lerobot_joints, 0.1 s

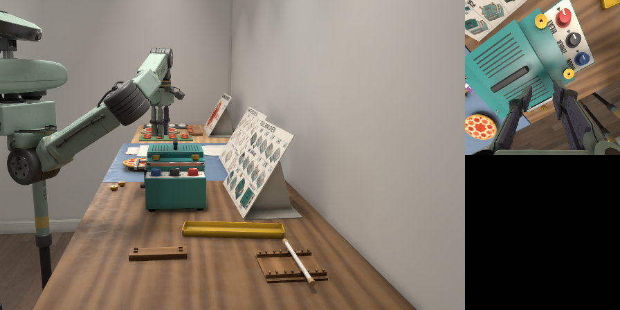R joints 2 120 -65 98 -55 106 112, 451 354 243, -1 0 -100, -6 -100 0, 38. Torso joints 617. Base. Camera 1209 -1003 473, -34 92 -20, 94 35 2
{"j1.pos": 1.9, "j2.pos": 119.5, "j3.pos": -65.3, "j4.pos": 98.5, "j5.pos": -55.1, "j6.pos": 106.3, "j7.pos": 112.2, "grip.pos": 32, "t1.pos": 617.3, "forward.pos": 0.0, "left.pos": 0.0, "turn_left.pos": 0.0}

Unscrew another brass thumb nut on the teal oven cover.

{"j1.pos": 3.7, "j2.pos": 120.2, "j3.pos": -68.6, "j4.pos": 91.8, "j5.pos": -57.6, "j6.pos": 107.4, "j7.pos": 127.1, "grip.pos": 32, "t1.pos": 618.6, "forward.pos": 0.1, "left.pos": 0.0, "turn_left.pos": 0.0}
